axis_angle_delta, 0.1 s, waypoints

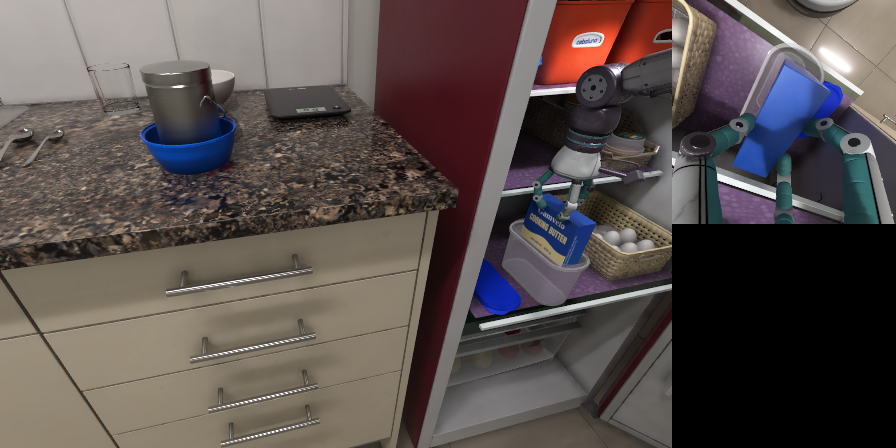R 530 94 788, 0 0 -100, -2 100 0, 46, tips 0 -36 123, 22 13 122, -24 14 122. Camera 45 652 1162, 80 -20 -56, -24 -97 0

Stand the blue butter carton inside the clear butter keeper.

position: 0.0 0.0 -7.5; rotation: -0.41 0.89 -0.18 0.2; gripper: 3.1; thumb: 0.0 1.6 -0.4; index: -0.4 -1.0 -0.3; middle: 0.2 -1.0 -0.2
